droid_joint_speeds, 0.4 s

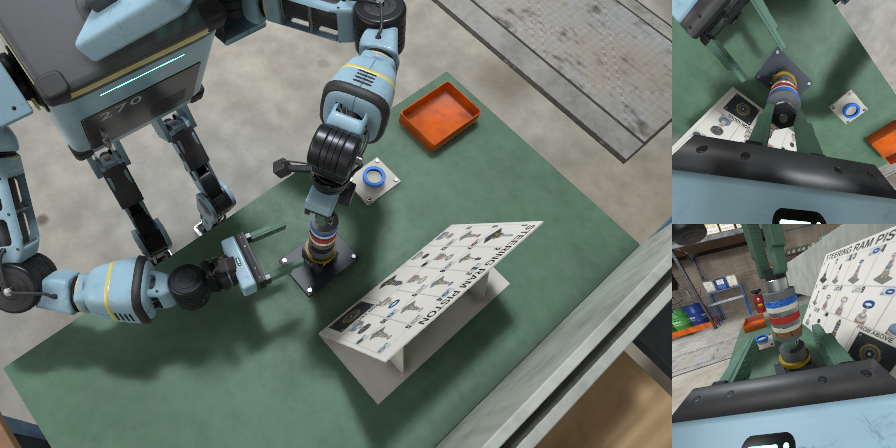R joints 69 27 -63 93 132 -24 100, 515 68 960, 19 98 0, 98 -19 -1, 76. L joints 126 30 -92 90 101 -94 91, 529 142 1047, 0 -1 -100, -52 85 -1, 29. Torso joints 433. Camera 877 -201 1989, -30 33 -90, 61 78 8

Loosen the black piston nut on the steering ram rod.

[0.00, 0.00, 0.00, 0.00, 0.00, 0.00, 0.00, 0.31, 0.11, -0.01, -0.16, 0.00, 0.09, 0.10, 2.15, 1.00, 0.000]
